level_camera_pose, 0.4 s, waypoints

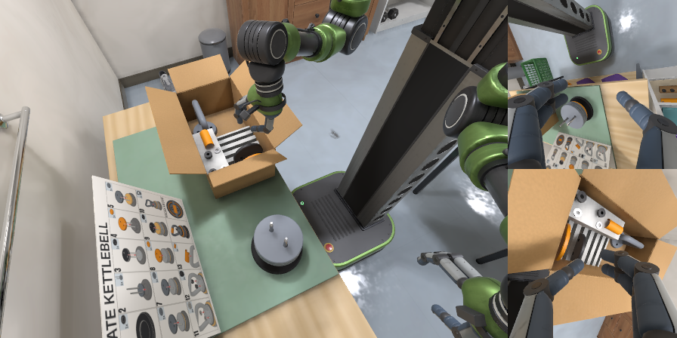R -38 488 476, -41 88 24, -70 -47 54, 24, tips 0 -21 145, 12 20 147, -12 20 146. L 308 512 71, -3 90 43, 6 43 -90, 70, tips 0 44 145, 12 -43 147, -12 -43 147. Base. Camera 776, -4 83 55, 100 5 0
R490622369459588524430453554024t500500500i500500500m500500500 L577628268497590543506543410070t500500500i500500500m500500500 B500500500

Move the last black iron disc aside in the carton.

R486633378489598514449482584024m500499500
